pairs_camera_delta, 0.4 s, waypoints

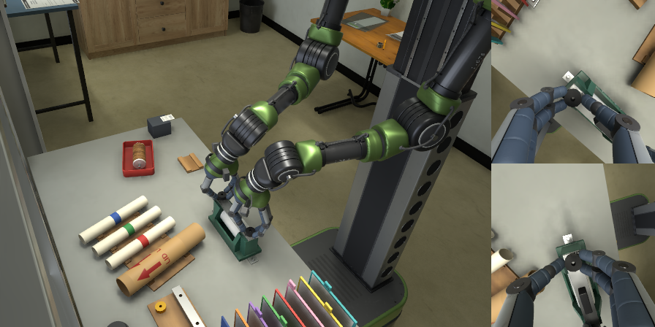R -67 84 1191, -3 69 72, 94 -23 26, 20, tips 0 -20 145, 12 17 147, -12 16 147. L 12 169 1096, -3 84 54, -94 -21 27, 19, tips 0 20 145, 12 -17 146, -12 -16 147. Base. Camera 921, 7 -77 -63

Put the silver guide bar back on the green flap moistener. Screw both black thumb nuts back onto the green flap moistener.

R: position x=-1 y=+0 z=+1 rotation rx=-3.5 ry=+44.6 rz=+36.9 grip=-18 thumb thumb_x=+0 thumb_y=+13 thumb_z=-4 index index_x=+0 index_y=-10 index_z=-2 middle middle_x=+0 middle_y=-7 middle_z=-3 | L: position x=+1 y=+1 z=+0 rotation rx=-3.7 ry=+44.9 rz=+37.1 grip=-18 thumb thumb_x=+0 thumb_y=-16 thumb_z=-6 index index_x=+0 index_y=+11 index_z=-4 middle middle_x=+0 middle_y=+8 middle_z=-4 | base forward=+0 left=+0 turn_left=+0.0
